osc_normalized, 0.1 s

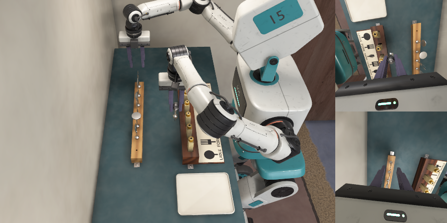R 542 -302 179, 0 0 -100, -100 0 0, 42. L 379 -7 202, 1 0 -100, 100 1 1, 24. Base. Camera 438 804 1106, -2 -66 -75, -100 3 0

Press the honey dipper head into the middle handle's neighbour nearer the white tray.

[0.000, 0.000, 0.000, 0.000, 0.000, 0.000, 0.34, -0.093, -0.051, 0.026, -0.004, 0.001, -0.007, 0.99, 0.000, 0.000, 0.000]
